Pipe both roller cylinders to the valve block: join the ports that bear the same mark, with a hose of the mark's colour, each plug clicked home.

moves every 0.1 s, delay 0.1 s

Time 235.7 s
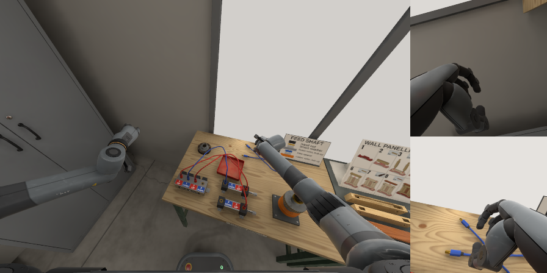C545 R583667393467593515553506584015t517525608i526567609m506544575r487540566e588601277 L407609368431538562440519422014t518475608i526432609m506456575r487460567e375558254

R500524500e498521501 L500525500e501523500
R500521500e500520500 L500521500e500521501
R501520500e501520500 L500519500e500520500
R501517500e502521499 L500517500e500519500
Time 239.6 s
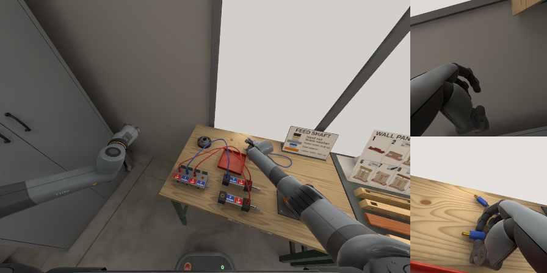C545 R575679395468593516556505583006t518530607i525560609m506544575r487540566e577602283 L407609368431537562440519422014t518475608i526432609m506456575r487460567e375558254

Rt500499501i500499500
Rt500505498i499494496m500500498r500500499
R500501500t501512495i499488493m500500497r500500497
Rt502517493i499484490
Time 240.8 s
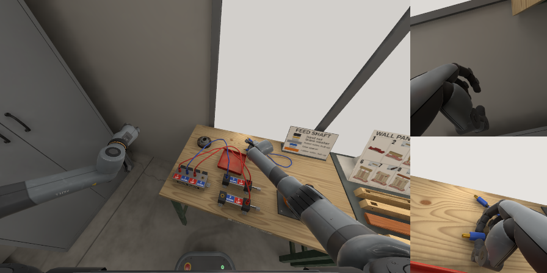C545 R575679395468593516556505582002t517532607i525556609m506544567r487540559e577602282 L407609368431537562440519422014t518475608i526432609m506456575r487460567e375558254

R500486500t502511496i499489494m500500497e499485500 L500486500e500486500
R500478500t503508497i500492496r500501499e500480500 L500479500e500480500
R500474500m500501498e503480498 L500475499e500477500
R500476500m500501499r500501499e503481498 L500476499e500478500
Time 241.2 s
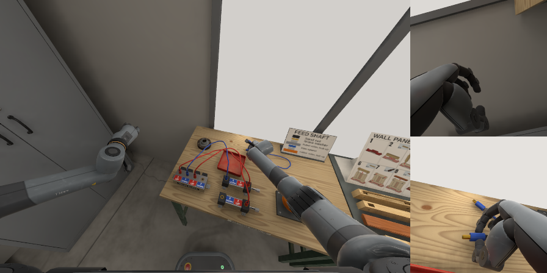C545 R575679395468593516556506582002t515532607i525555609m506544564r487542557e577602282 L406608368431537562440519422014t518475608i526432609m506456575r487460567e375558253

R500480500e501481499 L500479500e500480500
R500481500e500481499 L500481500e500481500
R500481500e500481499 L500481500e500481500
R500481499e500481500 L500481500e500481500
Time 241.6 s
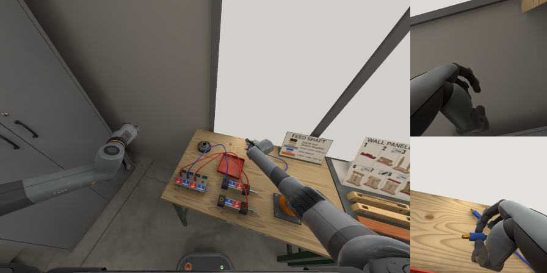C545 R575677395468593516556505582002t516532607i525555609m506545563r486542556e578602282 L406607367431538562440519422014t518475608i526432609m506456575r487460567e375557253

R500480499e500480500 L500480500e500481500
R500480500e499479500 L500481500e500481500
R500481500e499479500 L500481500e500480500
R500482500e499479501 L500482500e500481500
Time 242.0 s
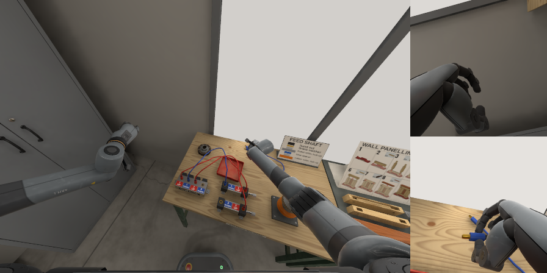C545 R575677395468593516556505582002t516532607i525556609m506545563r486542556e578602282 L406607368431538562440519422014t518475608i526432609m506456575r487460567e375557253

R500486500e496479503 L500486500e501484501
R500493500e496487502 L500493499
hold
hold
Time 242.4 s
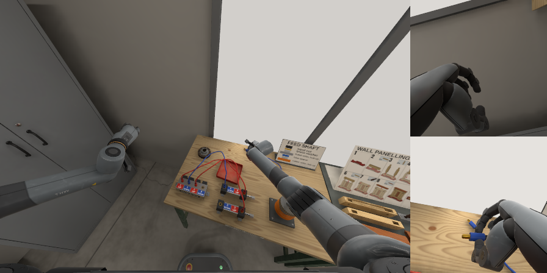C545 R575679395468593516556505583002t516532607i525556609m506545563r486542556e576602283 L406609368431537562440519422014t518475608i526432609m506456575r487460567e375558254

hold
hold
R502486494500496500500
R505472485501492500500
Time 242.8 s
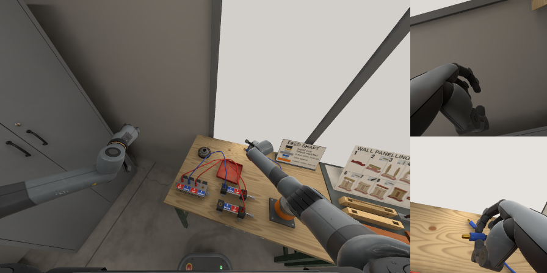C545 R575679395468593516556505582002t516532607i525556609m506545563r486542556e577602282 L406609367431538562440519422014t518475608i526432609m506456575r487460567e375558253

R508463472501486501500t502510497i499491495
R509460461500480501500t503512495i499489493
R507461453499476500500t503514494i499487492 L501499499
R503464449499474500500t504515493i499486491e554472461
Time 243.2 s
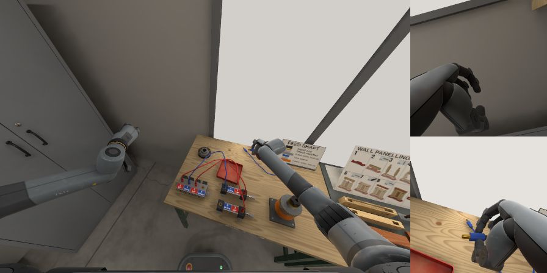C545 R578665384465593510539504592002t515532608i525555609m506545563r486542556e595603268 L406609367431537562440519422014t518475608i526432609m506456575r487460567e375558253

R497468448499472501500t504517492i499485490
R493472448499471501500t505518491i499485490
R488478451499471500500
R482484454499471500500
